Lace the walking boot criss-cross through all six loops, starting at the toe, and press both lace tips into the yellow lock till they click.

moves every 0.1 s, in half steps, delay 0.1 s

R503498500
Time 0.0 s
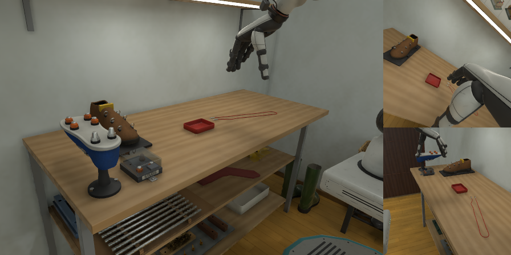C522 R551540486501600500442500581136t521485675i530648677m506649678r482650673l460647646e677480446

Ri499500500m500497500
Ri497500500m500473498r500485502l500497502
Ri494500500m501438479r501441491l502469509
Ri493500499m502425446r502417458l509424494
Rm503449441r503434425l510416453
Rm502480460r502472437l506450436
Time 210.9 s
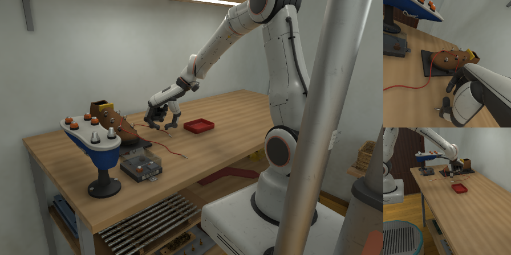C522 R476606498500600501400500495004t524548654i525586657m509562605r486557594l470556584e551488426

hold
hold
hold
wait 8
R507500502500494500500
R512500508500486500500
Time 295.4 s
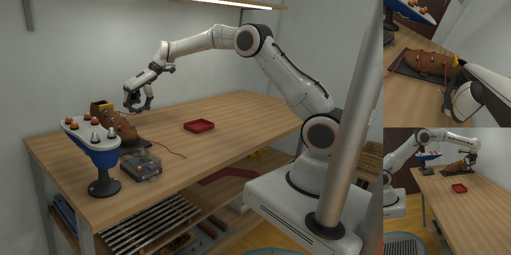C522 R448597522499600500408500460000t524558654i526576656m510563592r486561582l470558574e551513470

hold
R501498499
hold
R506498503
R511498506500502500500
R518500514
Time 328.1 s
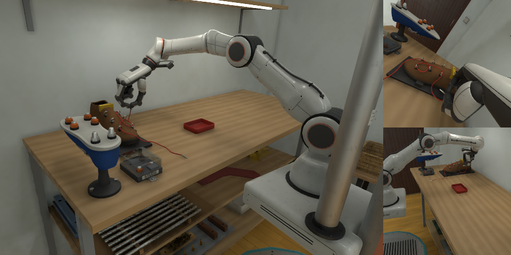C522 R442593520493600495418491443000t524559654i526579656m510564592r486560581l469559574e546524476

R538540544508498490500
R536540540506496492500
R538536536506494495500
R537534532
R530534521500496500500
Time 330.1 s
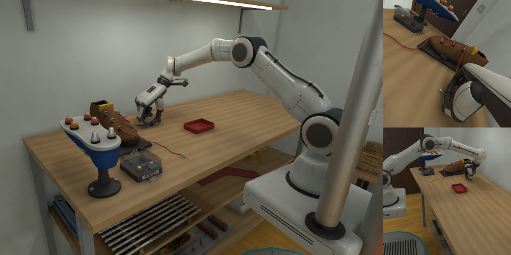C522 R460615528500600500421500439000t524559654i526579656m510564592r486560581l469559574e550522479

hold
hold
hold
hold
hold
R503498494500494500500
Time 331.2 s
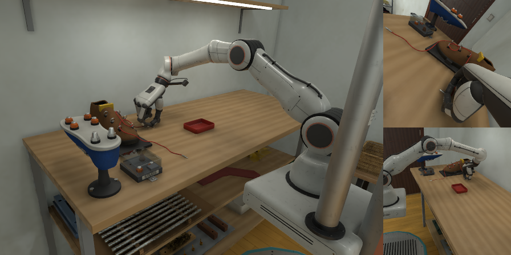C522 R460614524500600501435500424000t524559654i526579656m510564592r486560581l469559574e548526479

R504500483499480499500
R503500489499488499500i500498499
Rt500501500i500499500
R503500497t500499500i500501500
Rt500498500i500502500
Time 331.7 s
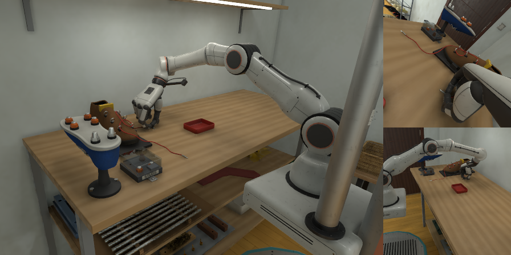C522 R460615522500600500444500417000t524559654i526579656m510564592r486560581l469559574e546528480

Rt500497500i500502500
R503498500t500495500i499503500m500499502r500499502l500499502
Rt500495500i500501500m500499507
Rm499499509r500496505l501496505
Rm499499507r500499508l501497505
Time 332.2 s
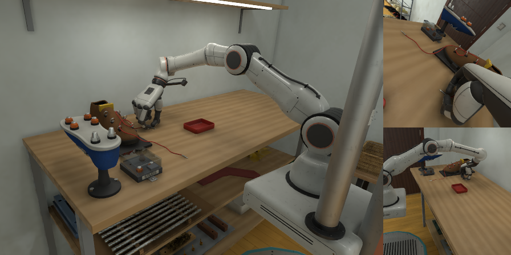C522 R460615522501600500444500417000t524553654i526582656m509562598r486557585l469556577e546529480

Rm500499505l501498504
Rm500500503r500501505l501500502
Rm500501503l500501502
hold
Rr499500501l500501502
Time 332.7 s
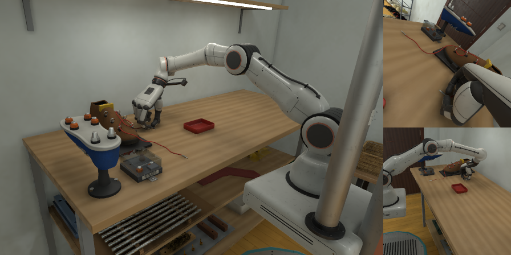C522 R460615522501600500444500417000t524552654i526582656m509562604r486557593l470555583e546529480

Rm500500501
Ri499500501r500500501
hold
hold
Rt500499500
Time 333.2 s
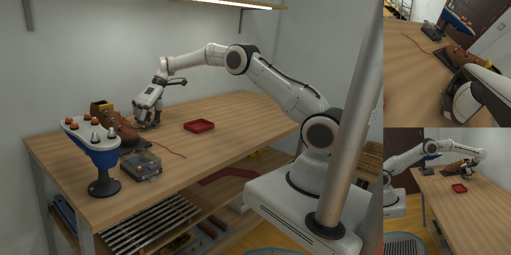C522 R460615522501600500444500417000t524552654i526582657m509562605r486557594l470556584e546529480

hold
Ri500499500l500500501
hold
hold
hold
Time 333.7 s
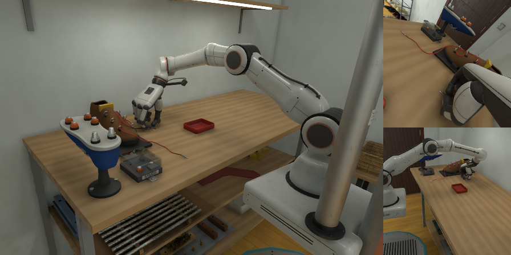C522 R460615522501600500444500417000t524552654i526582657m509562605r486557594l469556585e546529480

hold
hold
hold
R499496501
R496496501t500502500i500497500
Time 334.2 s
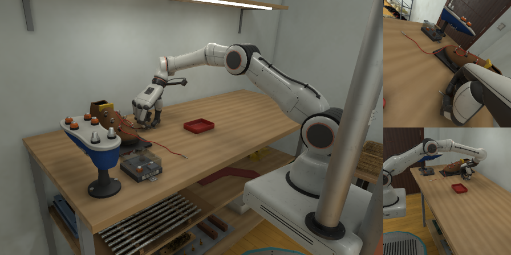C522 R460615522501600500444500417000t524552654i526582657m509562605r486557594l469556585e546529480

R497496500t500505500i500495500
hold
Rt500504501i500495500
Rt500503501i501495500
Rt500503500i501495499
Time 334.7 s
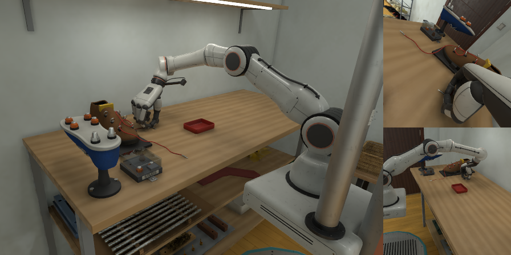C522 R460614522501600500444500417000t524557655i526576658m509562605r486557594l469556585e545530480

R503496500t500505499i501494498
R503486500t500501499i500498499
R501474499t501504498i501496498m500500498r500500498l501500498
R501468499t501504497i501495497m500500495r500500496l501501496
R501470499r500500496
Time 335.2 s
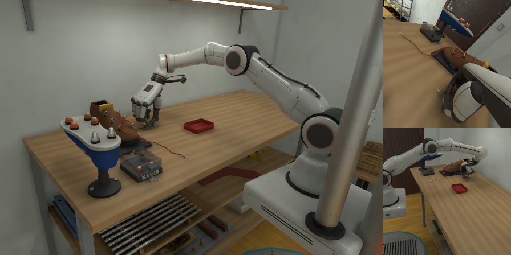C522 R459610522500600500444500417000t524557655i527574658m509562602r486557592l470556583e546528480

R503482500500498500500m500500495r500500496l501501496
Rm500500496r500500496l500501497
Rm500500496r500500496l500501497
Rt501505498m500500496r500501496l500501497
Rm500500496l500501497
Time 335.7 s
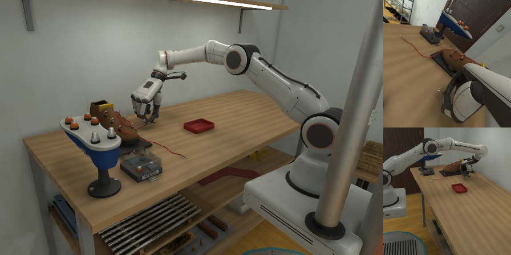C522 R459608522500600500444500417000t524557655i527574657m509562595r486557585l470558577e546529480

Rm500501497r499501497l500501497
R501496499500502500500m500501498r499502498
R495488494500510500500
R488476489499518501500r500502499
R475460482501532501500
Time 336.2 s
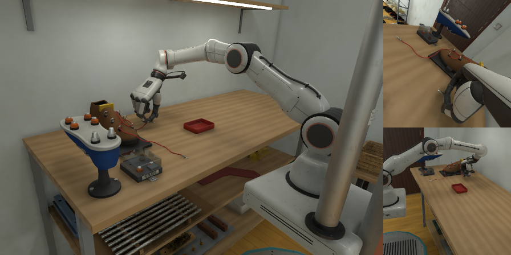C522 R458606521501600499438500421000t524557655i527574657m509563592r486560582l469559574e546526478

R464446476501544501500
R458436471501552501500
R455434471500556503500
R455436468501560504500
R459446467503560506500
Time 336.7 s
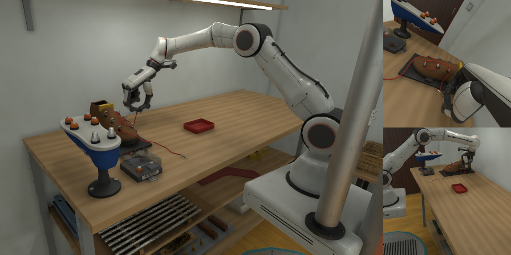C522 R446591514501600499409501460000t524557655i527574657m509563592r486560582l469559574e552509466

R461456466502562509500
R465466467502562509500
R472476469501556507500
R474482472503548506500
R474486472503544506500
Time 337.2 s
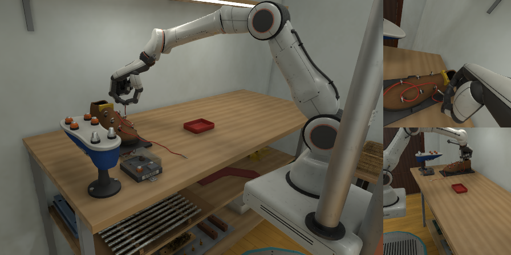C522 R436583506496600500401496513000t524557655i527574657m509563592r486560582l469559574e557497452

R474488472503542506500
R475490469504538504500
R473492468504536502500
R470494467503536500500
R465496464503536500500
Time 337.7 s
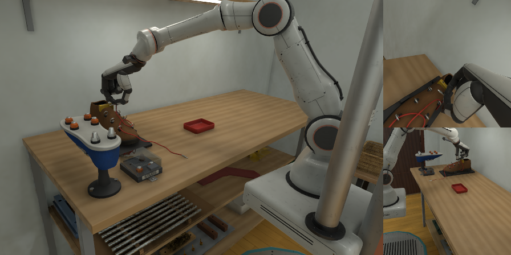C522 R428581498494600502413494548000t524557655i527574657m509563592r486560582l469559574e556495444

R460498458503536500500
R456500454501536499500
R449502449501530499500
R440506443500522497500
R436512442499512496500
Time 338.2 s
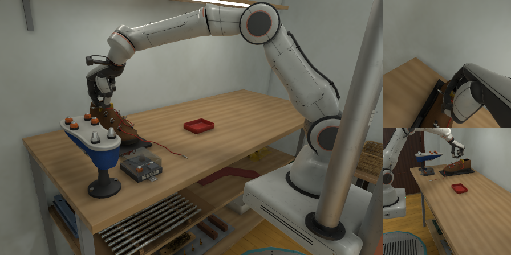C522 R414582485496600503430495571000t524557655i527574657m509563592r486560582l469559574e544503438

R436514442499502496500
R440514443497498497500
R451510455496492498500
R471504475499480499500
R497498500500468500500
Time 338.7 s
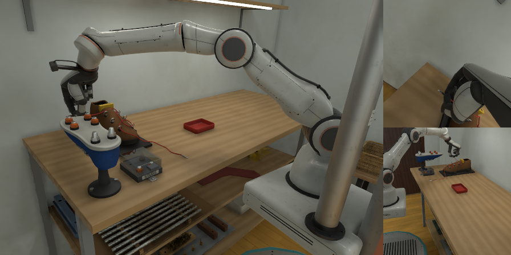C522 R400586473500600501427499568000t524557655i527574657m509563592r486560582l469559574e531517435

R523490522499454501500
R539486537497446503500
R543484542499446501500
R542486540500448503500
R539488537501448501500
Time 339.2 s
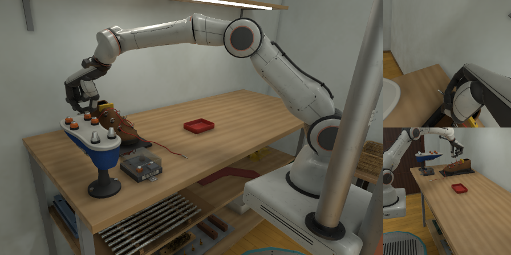C522 R408584480501600502404500527000t524557655i527574657m509563592r486560582l469559574e540508443

R539486534504448502500
R538488530504448502500
R541490530508444500500
R542492532513442499500
R543498526519448497500
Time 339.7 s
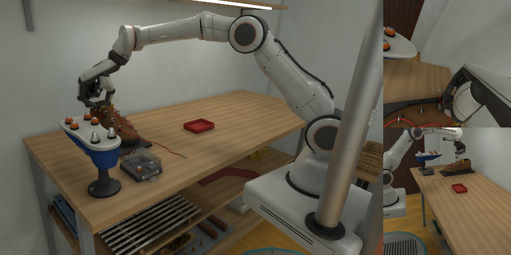C522 R417582489498599511403501475000t524557655i527574657m509563592r486560582l469559574e543508451

R542502519526458496500
R538506503531472496500
R533508492533486497500
R525510483527496497500
R516506485520502498500
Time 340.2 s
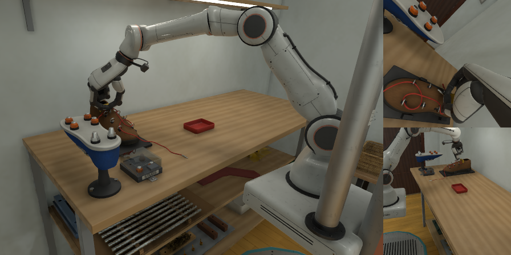C522 R426584491496593536411513456000t524557655i527574657m509563592r486560582l469559574e550501446

R510502491513502499500
hold
hold
hold
hold
hold
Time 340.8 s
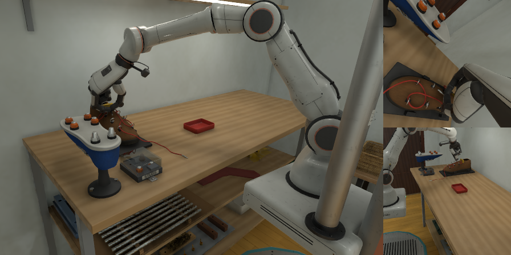C522 R427585490497591541411516457000t524557655i527574657m509563592r486560582l469559574e551499444

R502500496500498500500
R502502493499496499500
R500504492500494497500
R500506492500492497500
R500508492500492497500
R502510493499494499500
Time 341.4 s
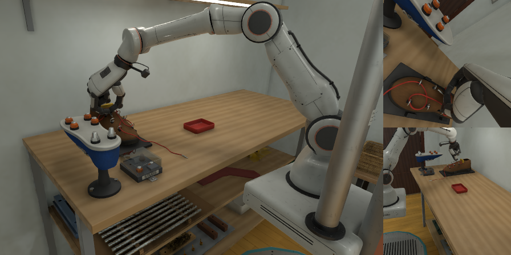C522 R426587488496591541414518452000t524557655i527574657m509563592r486560582l469559574e549500444

R503506494
R503502497500498500500m500500501l501499501
Rr500500501
hold
R503498500
Rr500500499
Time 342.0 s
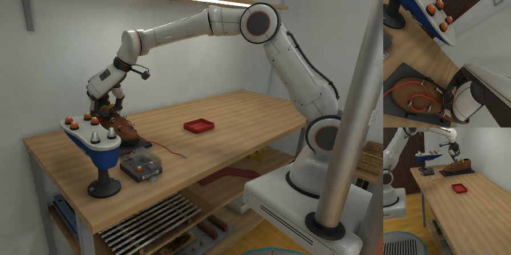C522 R426588487496591540415518450000t524557655i527574657m509563593r486560582l470558575e549500444

Rm500500499
R504498499l500501499
R506500495
R508502490
R509502489
R509502489
R509502489499502499500
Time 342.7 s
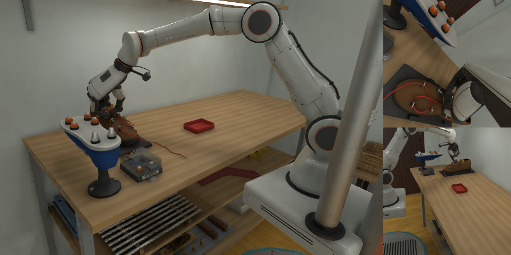C522 R427589486496591540415518450000t524557655i527574657m509563592r486560582l469559574e550499443

R509506489
R511508488496502498500
R511506488
R509504489
hold
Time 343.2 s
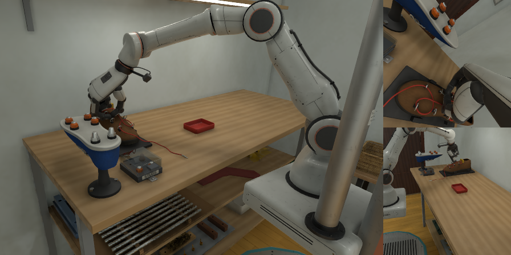C522 R428590484497592539415518451000t523556656i526575658m509563592r486560582l469559574e551498443

hold
hold
hold
hold
R504502496
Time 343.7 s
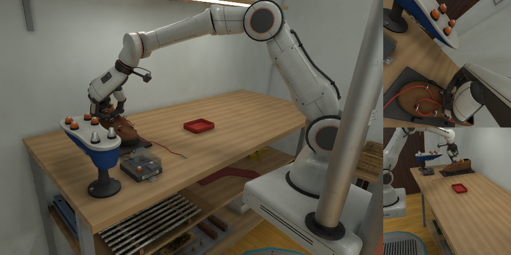C522 R428590484497592539415518451000t523556656i526576658m509563592r486560582l469559574e551498443

R503500497
R502500496
R502498496
R503500494
R505500493
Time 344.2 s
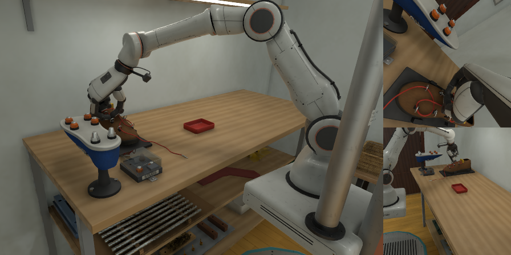C522 R428589483497592539415518451000t523556656i526576658m509563592r486560582l469559574e551499443

R506502492
R506502492
hold
hold
hold
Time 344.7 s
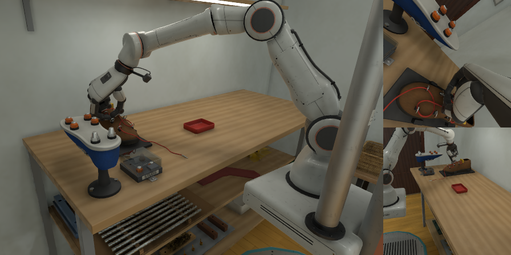C522 R429589483497592539415518451000t523556656i526576658m509563592r486560582l469559574e551498442

hold
R504500499
R501498501
R500496503
R500494506
Rt501504498i501495497m500500502r499500501l501499501
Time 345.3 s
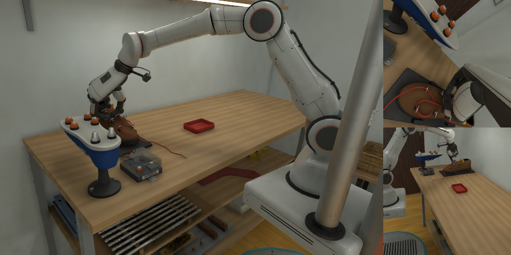C522 R428589483497592539415518451000t524556656i526576658m509563592r486560582l469559574e551499443

Rm500499503r500499502l501499502
Rm500499503r500499503l501499503
Rm500500502
hold
R501496499
